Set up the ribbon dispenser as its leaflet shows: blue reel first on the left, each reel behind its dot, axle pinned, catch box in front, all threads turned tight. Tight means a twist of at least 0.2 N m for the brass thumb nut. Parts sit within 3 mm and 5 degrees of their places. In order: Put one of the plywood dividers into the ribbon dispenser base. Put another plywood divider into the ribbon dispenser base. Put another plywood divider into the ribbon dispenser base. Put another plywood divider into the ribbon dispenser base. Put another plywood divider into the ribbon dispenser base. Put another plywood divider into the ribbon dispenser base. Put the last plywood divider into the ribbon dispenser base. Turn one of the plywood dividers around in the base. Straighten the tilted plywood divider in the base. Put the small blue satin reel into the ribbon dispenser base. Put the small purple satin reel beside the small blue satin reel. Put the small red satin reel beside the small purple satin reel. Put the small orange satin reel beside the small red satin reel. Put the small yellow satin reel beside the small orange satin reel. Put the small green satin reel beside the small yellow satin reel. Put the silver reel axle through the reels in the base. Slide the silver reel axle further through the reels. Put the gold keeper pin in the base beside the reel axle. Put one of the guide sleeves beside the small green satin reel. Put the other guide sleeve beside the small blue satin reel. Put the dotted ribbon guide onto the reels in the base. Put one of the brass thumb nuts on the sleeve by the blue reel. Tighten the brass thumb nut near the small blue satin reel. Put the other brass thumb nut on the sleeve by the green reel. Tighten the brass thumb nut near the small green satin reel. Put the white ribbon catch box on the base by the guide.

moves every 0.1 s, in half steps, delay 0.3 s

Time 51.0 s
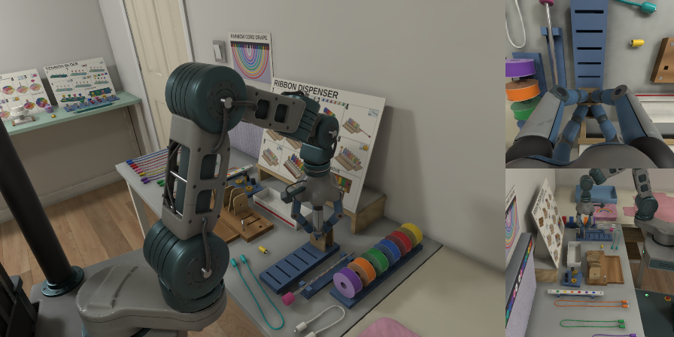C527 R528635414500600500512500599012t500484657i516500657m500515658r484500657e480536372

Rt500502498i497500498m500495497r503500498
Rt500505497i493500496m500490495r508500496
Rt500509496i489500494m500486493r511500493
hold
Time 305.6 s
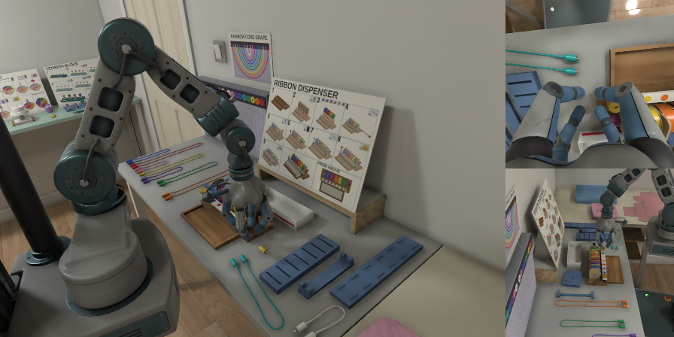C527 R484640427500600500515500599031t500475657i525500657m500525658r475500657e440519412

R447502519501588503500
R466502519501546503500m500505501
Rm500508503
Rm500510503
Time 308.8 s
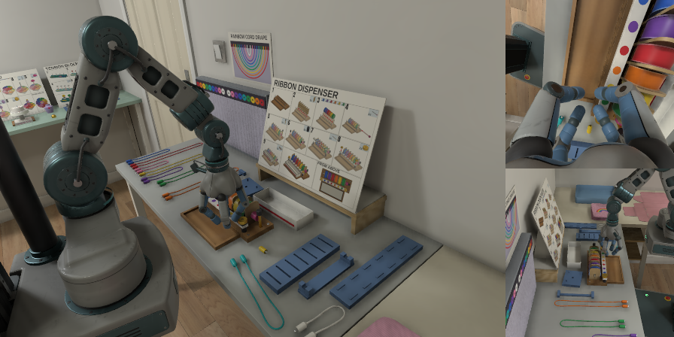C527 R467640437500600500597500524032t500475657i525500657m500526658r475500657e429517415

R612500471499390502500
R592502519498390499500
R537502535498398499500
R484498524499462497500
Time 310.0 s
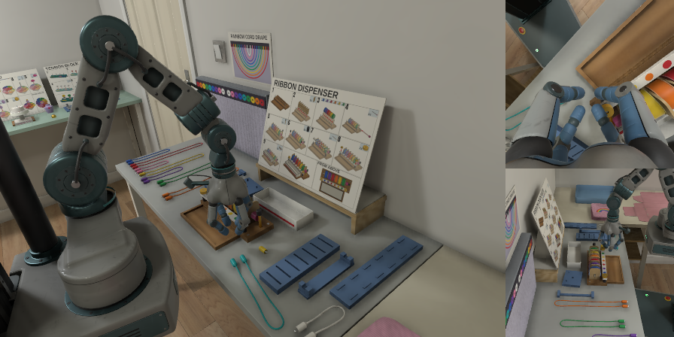C527 R472640431500600500588500548024t500475657i525500657m500518654r475500657e431518413

R466502499502456501500m500514505
R483502443500406500500
R520500396500392500500m500499500e507490457
R574500416499392502500m500495498e540504471
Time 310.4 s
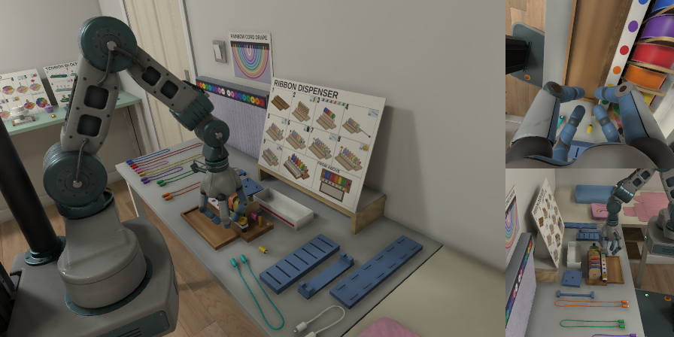C527 R467640437500600500597500523034t500475657i525500657m500528659r475500657e429518415

R612500471497392501500e571520501
R590500518498390499500e560520516
R537500535498396499500e523512518
R486498524500462500500m500499500e490500509
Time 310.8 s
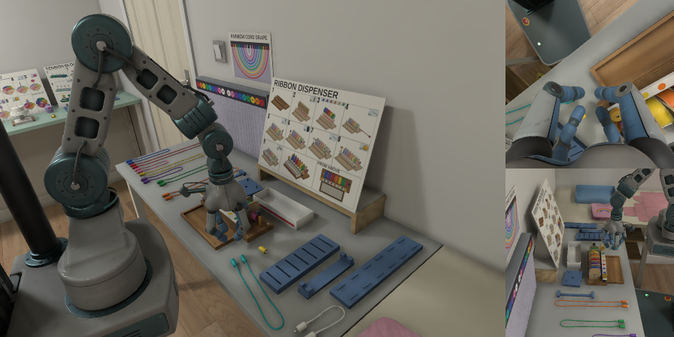C527 R479640423500600500553500585033t500475657i525500657m500527658r475500657e436518410

R460500507500546500500e474492500
R446502504500594500500e463492495
R440502514500604500500
R454502518501572503500
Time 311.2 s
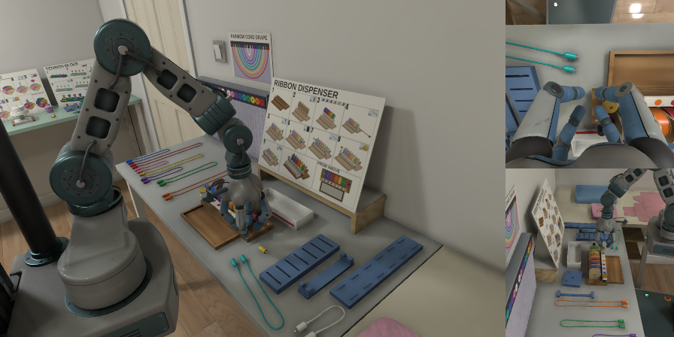C527 R482640427500600500530500596030t500475657i525500657m500523657r475500657e438519412

R479504513501530503500m500506502
Rm500508503
R498502504m500510504
Rm500511504
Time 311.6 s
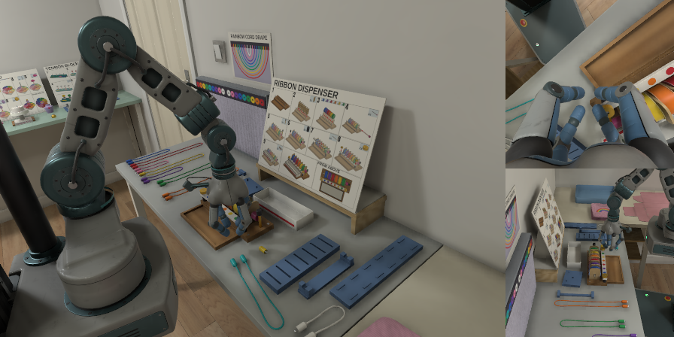C527 R474640428500600500573500569025t500475657i525500657m500519655r475500657e432518412

R500502506500504500500m500511504
R490502520500540500500m500513505
R480502537502580501500m500514505
R480502552502602501500m500515505
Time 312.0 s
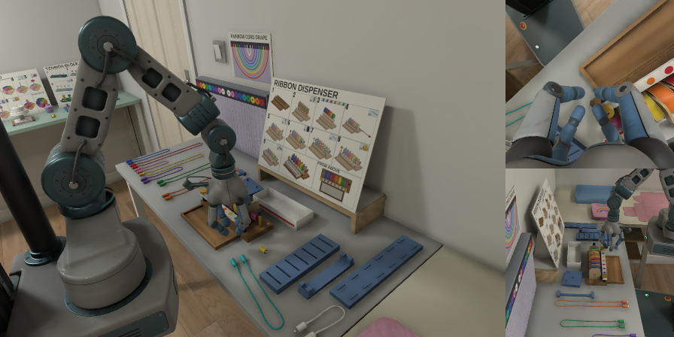C527 R474640428500600500573500568026t500475657i525500657m500520655r475500657e432518412

R490502556502598501500m500517506
R483502532500530500500m500518506
R469502496500450500500m500518506e476498490
R487502438500404500500m500515504
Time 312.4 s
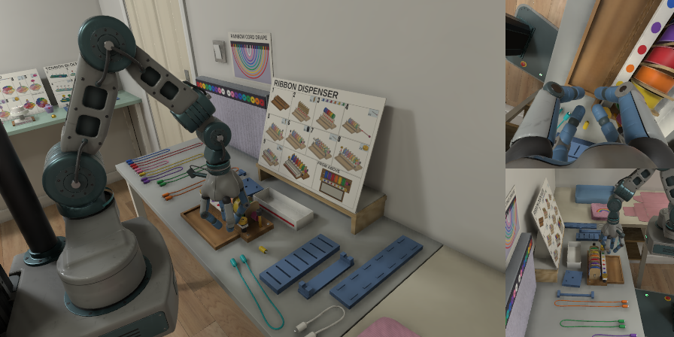C527 R470640437500600500599500512026t500475657i525500657m500520655r475500657e431518415

R522502394500392500500m500507502
R579502418500392500500m500501500
R615500474499392502500m500497499
R585500520497392501500m500490497e558522517
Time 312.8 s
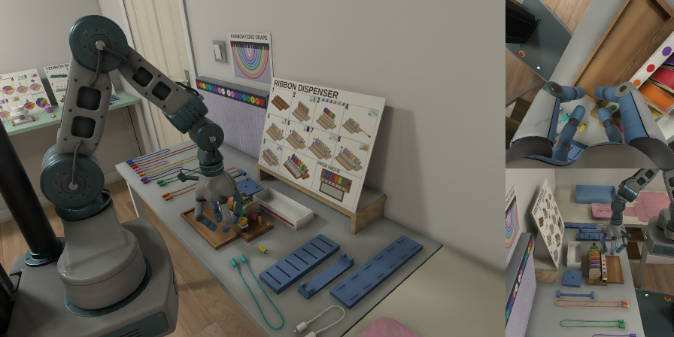C527 R468640427501600500580500560042t500475657i525500657m500536661r475500657e429517411

R531502535498402499500m500489497e517518516
R480500522499470497500
R460500503501552498500
R446502504502598501500m500497499
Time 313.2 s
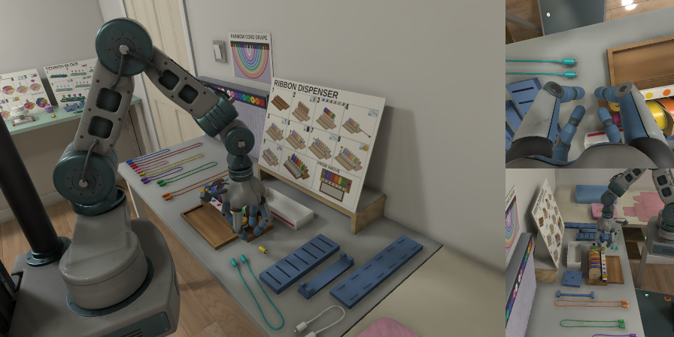C527 R485640427499600500516500599036t500475657i525500657m500530659r475500657e440520412

R439500516501608503500
R443500533501606503500
R457500547502606501500
R476502553502608501500m500508503e486504518
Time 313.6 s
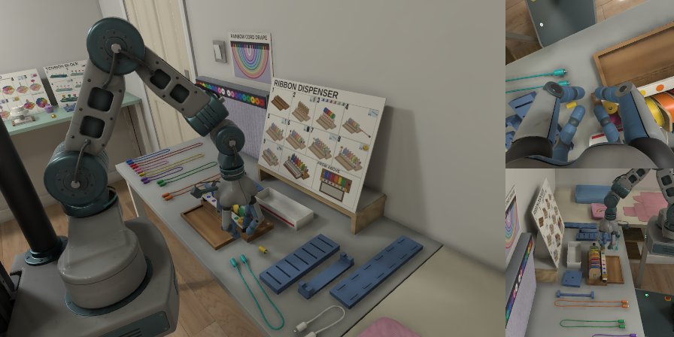C527 R477640427501600500565500576027t500475657i525500657m500520656r475500657e434518412

R487502551502600501500m500510503e492510520
R480502528502532501500m500512504
R466500494502450501500m500512504
R485500437502404501500m500507502
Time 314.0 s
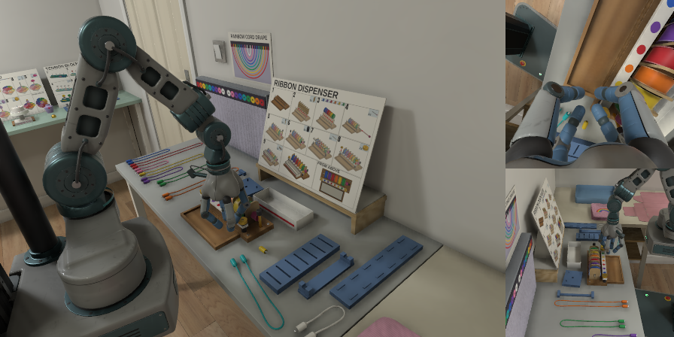C527 R470640437500600499599500511025t500475657i525500657m500519655r475500657e430519415

R525500393500392500500m500499500
R579500420498392499500m500496499e547508476
R611500477497392501500e570522503
R585500520497390501500e558524517
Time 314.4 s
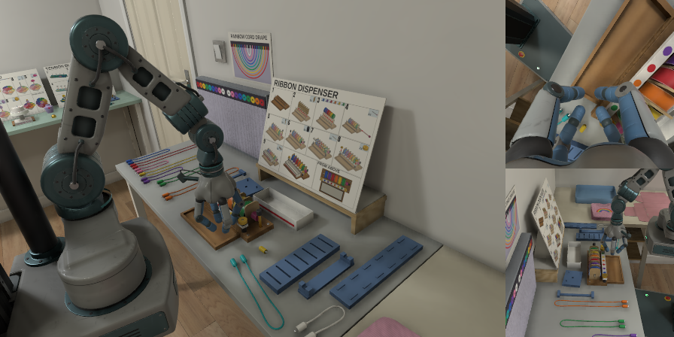C527 R469640427500600501580499560035t500475657i525500657m500529658r475500657e429516411

R533500535498400499500e520512519
R482498523501470498500e490498509
R459500505500552500500e473492497
R446500504502596501500e466492494
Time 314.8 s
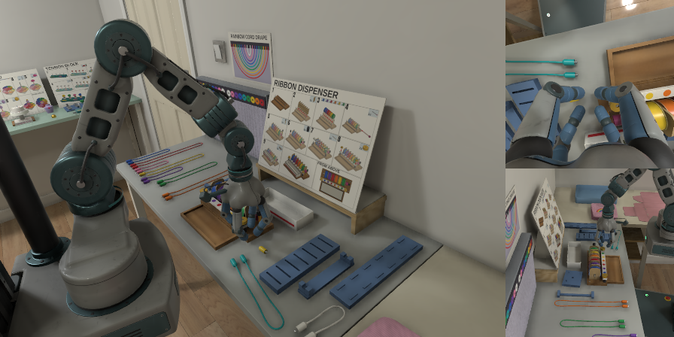C527 R484640427499600500516500599032t500475657i525500657m500526658r475500657e439520412

R441500517500608500500e462490502
R447500534502608501500m500504502e472492510
R462502545502608501500m500507503e481500514
R479502552502608501500m500509503e489508517
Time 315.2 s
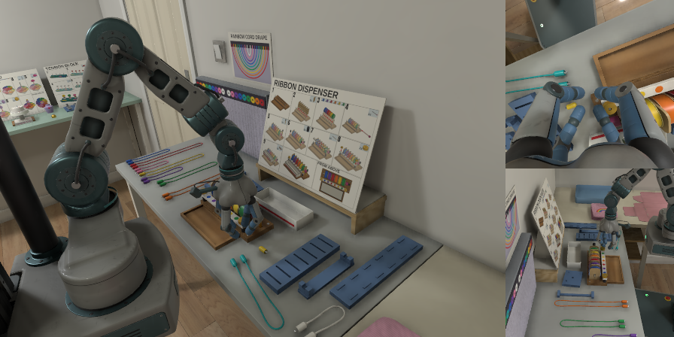C527 R476640427501600500565500576026t500475657i525500657m500520655r475500657e433518412

R489502552502600501500m500511504
R480502528502530501500m500512504
R467502495502450501500m500512504
R485500437500404500500
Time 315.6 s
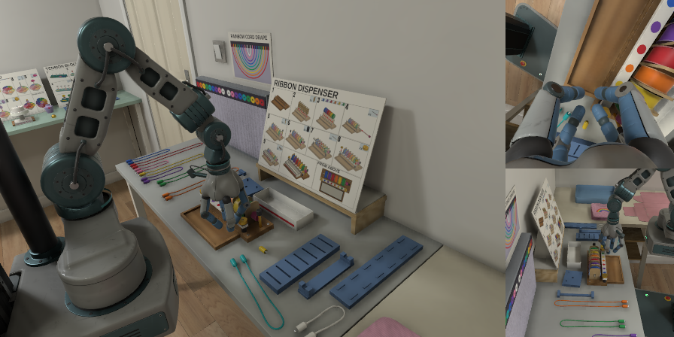C527 R470640437500600499599500511026t500475657i525500657m500520655r475500657e430519415

R524498395500392500500m500499500
R579500420499392502500m500495499
R611500477497392501500e572522504
R586502523498390499500e552528515
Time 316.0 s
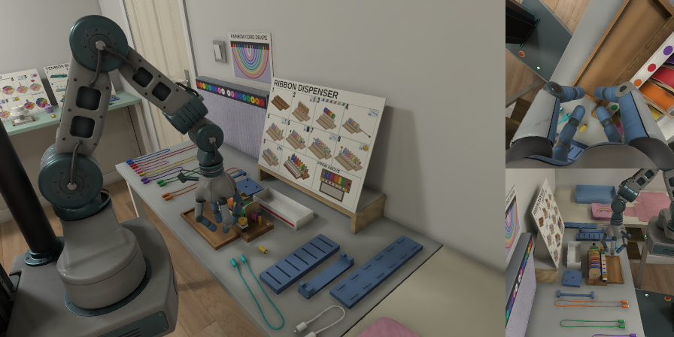C527 R469640427501600500580499560037t500475657i525500657m500530659r475500657e429517410

R531500535498400499500
R483498521501470498500
R461500505500552500500
R446502504500598500500
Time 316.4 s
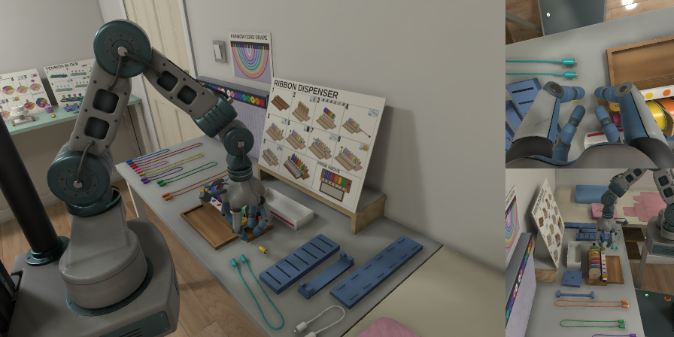C527 R484640426499600500516500599032t500475657i525500657m500526658r475500657e439521412

R442500515500602500500
R457500519501568503500m500504501
R482502512501528503500m500506502
Rm500508502
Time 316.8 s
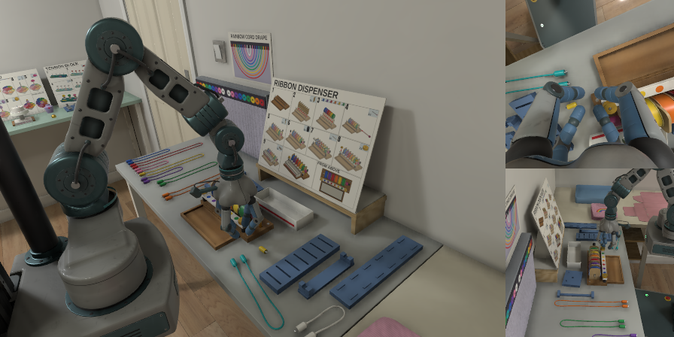C527 R476640427501600499564500577026t500475657i525500657m500520656r475500657e433518412

Rm500509503
Rm500510503
R495502513502520501500m500510503
R484502528502560501500m500511504
R479502545500594500500m500512504
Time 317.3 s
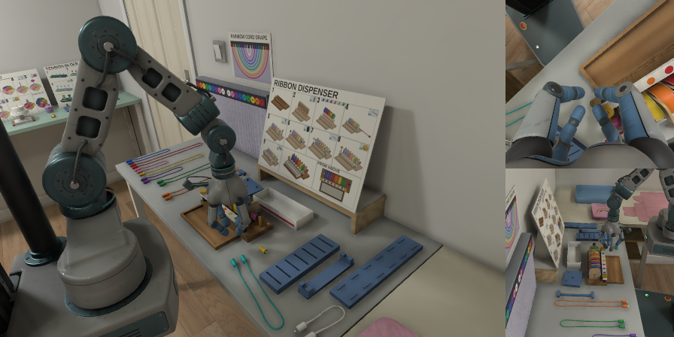C527 R474640428500600500573500569027t500475657i525500657m500521655r475500657e432518412

R485502557500606500500m500514505e489506521
R487502547503568499500m500515505e489506515
R472502516503488499500m500516506e479500498
R474500468500422500500m500515505e478492480
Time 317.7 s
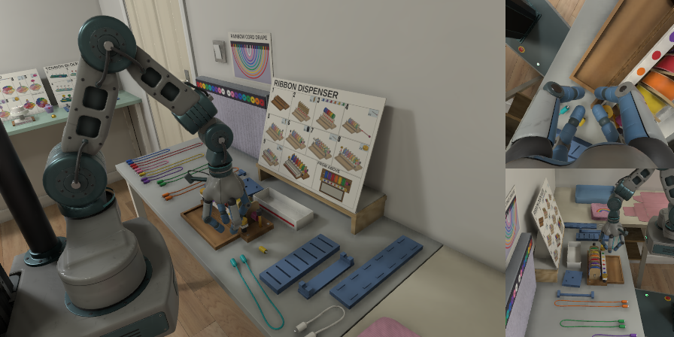C527 R470640434500600499596501528026t500475657i525500657m500520655r475500657e430518415

R504500413500396500500m500506502
R551502402499392502500m500497499
R602500447499392502500m500492497
R604500500498390499500m500491497
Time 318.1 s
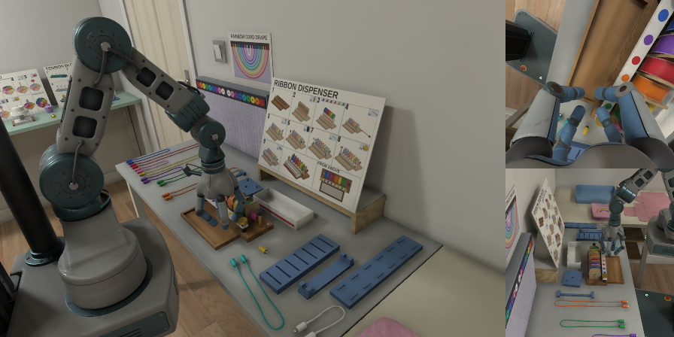C527 R466640433500600500590500543041t500475657i525500657m500534660r475500657e427517411

R558502533498390499500
R504500532498430499500
R469498513500514500500e476498501
R454500502500580500500e464494494
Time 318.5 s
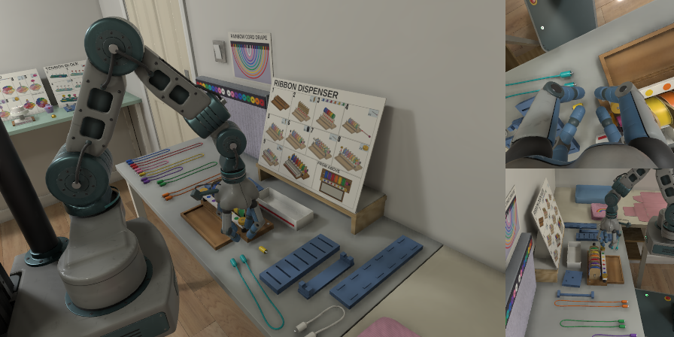C527 R484640424500600500533500594034t500475657i525500657m500528658r475500657e440520412

R442502509502604501500m500501501
R442502526502608501500m500501501
R446502542501606503500
R460502555503604503500m500505502
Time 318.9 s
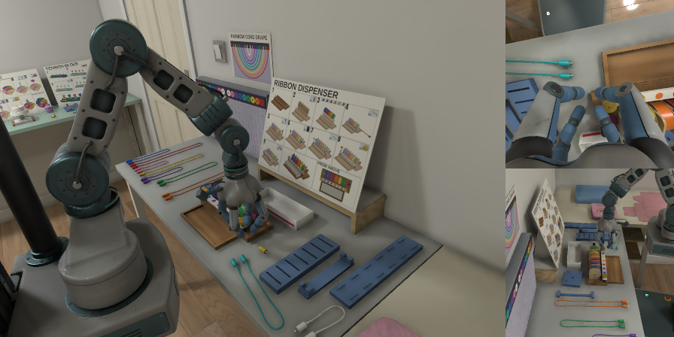C527 R480640427501600500549500587030t500475657i525500657m500524657r475500657e434519411

R474502567506604502500m500506502
R480500565506574502500m500508503
R480494548504512502500m500510504
R490484504502466496500m500510504e473494491
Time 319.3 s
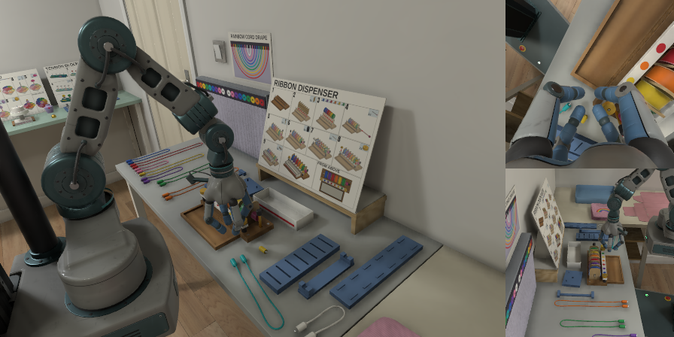C527 R472640431501600498597500525026t500475657i525500657m500520656r475500657e431518414

R511472483504446491500m500501500e470490474
R537476485507442483500m500498499
R560490490510444476500
R560510492510450476500m500498499
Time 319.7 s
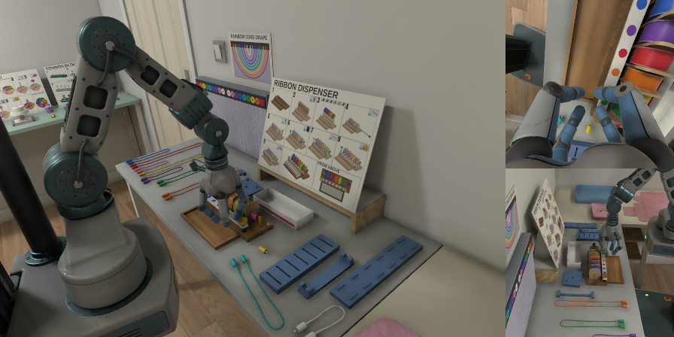C527 R469638438502600500598498521035t500475657i525500657m500529659r475500657e426517414

R532526496506458485500
R506530500502470494500t500505500i496500500m500494499r504500500
R499518502m500495500
Rt500505500i496500500m500495500r504500500
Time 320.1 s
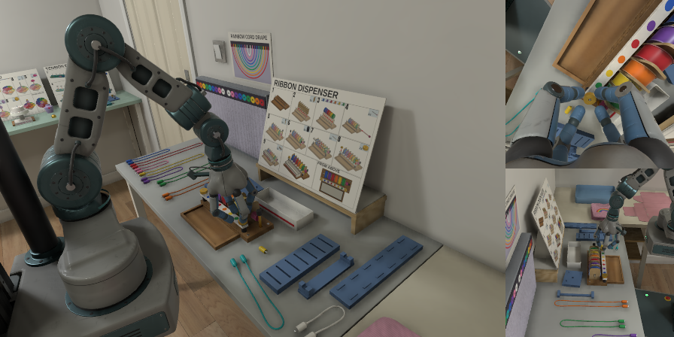C527 R480637436515598510582482555032t500475657i525500657m500526658r475500657e429518411

Rt500501500i496500500m500496500r504500500
Ri495500500m500495500r504500500
Rt500502500i499500500m500499500r501500500
Rt500512495i486500493m500486493r514500493
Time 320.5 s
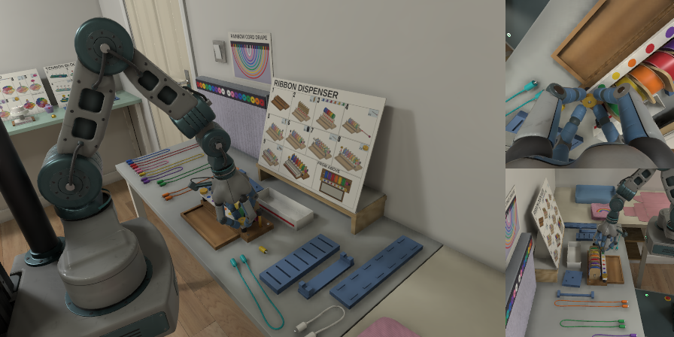C527 R480640436515598512576481562023t500479658i521500658m500521658r479500657e431518411

Rt500522488i471500482m500471482r529500482
Rt500528482i460500471m500461471r539500471
Rr538500472
Rm500468477
Ri462500471m500473481r536500474
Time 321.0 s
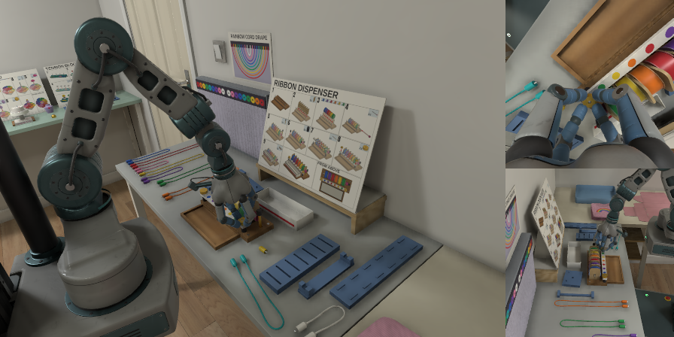C527 R480640436515598512576481562015t500481657i519500657m500515655r481500656e430518411

Ri462499471r536499474
hold
Rt500524485i468500477m500469476r529500479
R504506502500502500500
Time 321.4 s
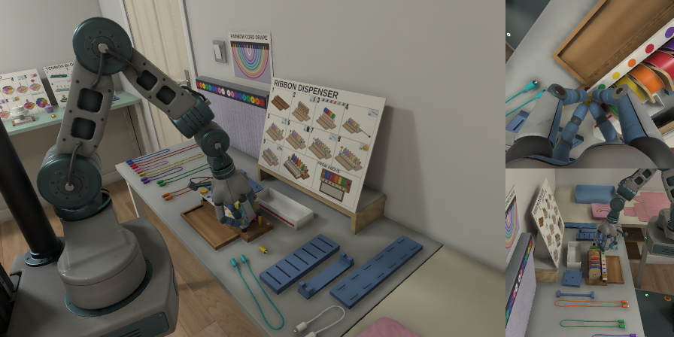C527 R480640436515598512576481562011t500483656i514500654m500512654r488500653e430518411

R504506502502516501500
R504506502502534501500
R503506503501544498500
R503506503501548498500
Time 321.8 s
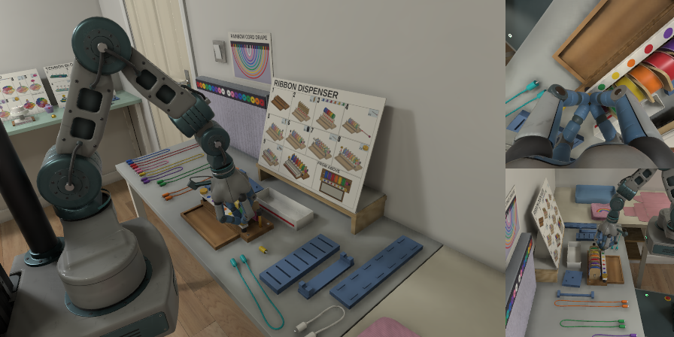C527 R480639436515598511578481559007t500487652i513500654m500513655r487500653e430518411

R504506502501546498500
R504506502501542498500
R504506502501528498500
R504506502503514499500
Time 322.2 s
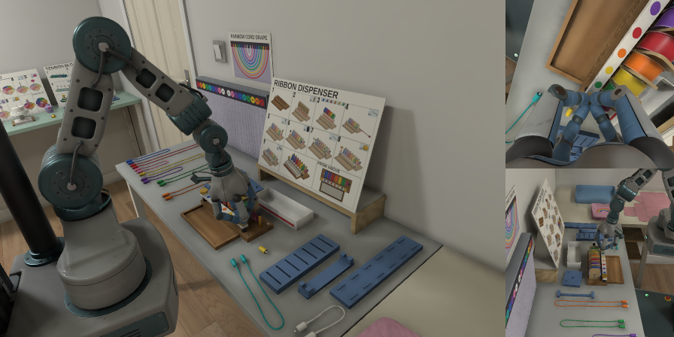C527 R480639436517598506593482533007t500487653i513500654m500513655r487500654e429518413

hold
hold
Rt500519489
Rt500513493i476500484m500476482r523500484
